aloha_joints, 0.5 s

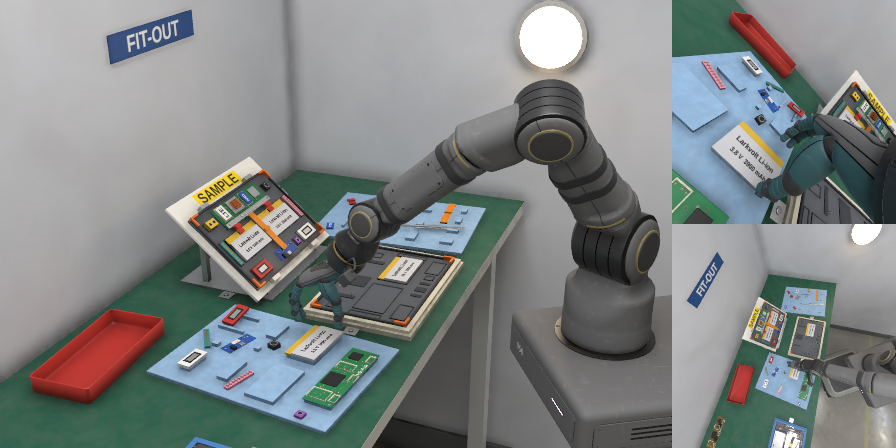R joints -34 32 -56 118 44 14 -13, 488 -141 52, -3 1 -100, 79 -61 -3, 60, tips 13 3 104, 18 75 105, 3 76 105. Torso joints 495. Base. Camera 618 1064 764, -12 -90 -41, -99 15 -3
[-0.600, 0.553, -0.970, 2.061, 0.777, 0.239, -0.220, 0.75, 0.013, 0.003, 0.104, 0.018, 0.075, 0.105, 0.003, 0.076, 0.105, 0.495, 0.000, 0.000, 0.000]

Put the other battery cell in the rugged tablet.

[-0.624, 0.602, -0.949, 2.042, 0.798, 0.232, -0.173, 0.75, 0.013, 0.002, 0.104, 0.018, 0.076, 0.105, 0.003, 0.076, 0.105, 0.495, 0.000, 0.000, 0.000]
